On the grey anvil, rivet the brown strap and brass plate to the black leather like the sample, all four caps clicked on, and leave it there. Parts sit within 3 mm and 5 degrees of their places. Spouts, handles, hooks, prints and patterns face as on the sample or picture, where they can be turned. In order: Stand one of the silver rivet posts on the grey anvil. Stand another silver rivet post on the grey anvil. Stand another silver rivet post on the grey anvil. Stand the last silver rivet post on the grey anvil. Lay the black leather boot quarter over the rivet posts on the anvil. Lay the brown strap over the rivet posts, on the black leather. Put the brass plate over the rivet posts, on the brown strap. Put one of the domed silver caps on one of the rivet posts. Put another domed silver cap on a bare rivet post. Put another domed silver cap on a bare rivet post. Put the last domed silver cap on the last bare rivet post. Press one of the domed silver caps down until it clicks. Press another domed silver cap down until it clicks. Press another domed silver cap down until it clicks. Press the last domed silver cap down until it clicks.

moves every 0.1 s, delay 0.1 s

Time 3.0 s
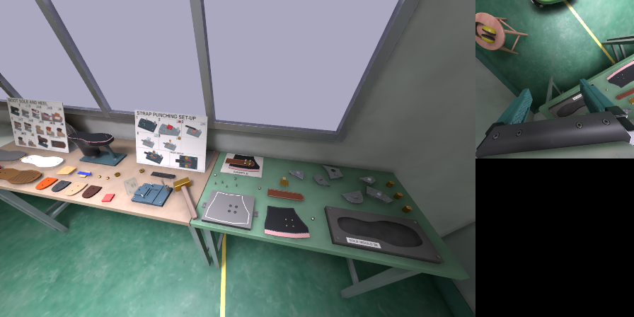C542 R606578240500600500418500557094e615535160 E534542

hold
B501499501
B504498503
B509495506
B514492509
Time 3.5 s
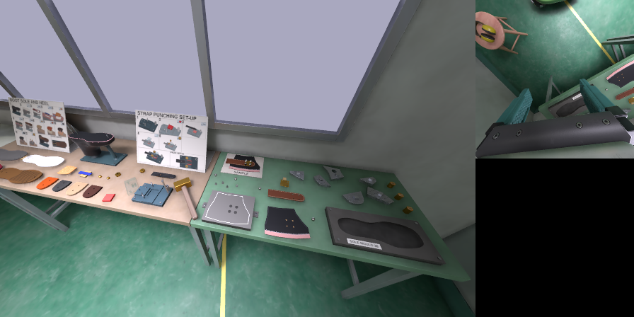C542 R606578240500600500418500557094e615535159 E534542

B517490513
R500500500 B521489516
B525487518
B529484520
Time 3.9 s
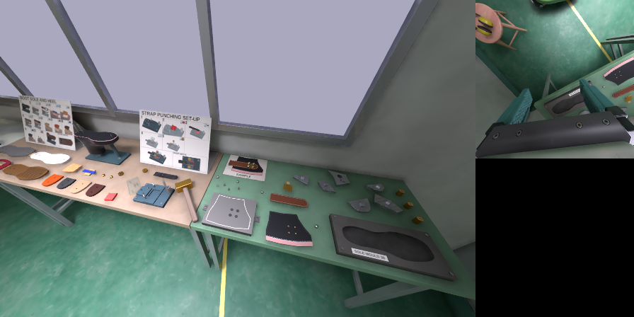C542 R606578240500600500418500557094e615535160 E534542

B532482523
B534481525
B536481526
B539480528
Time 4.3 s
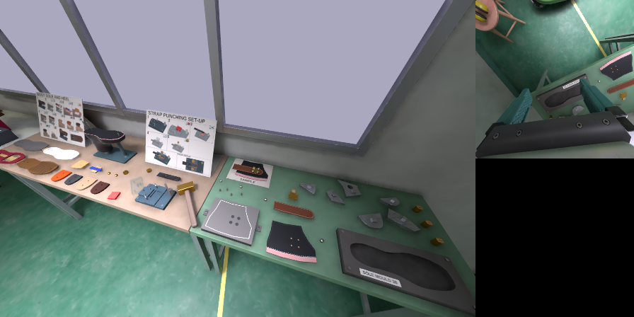C542 R606579240500600500418500557094e615535160 E534542

B540478529
B541478529
B541478529
B541478530
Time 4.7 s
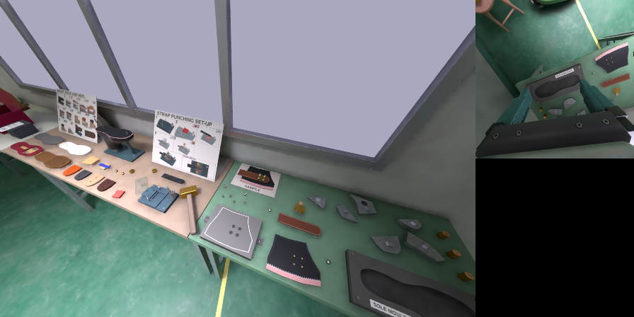C542 R606579240500600500418500557094e614535157 E534542

B541478530
B540479528
B538479527
B536480526
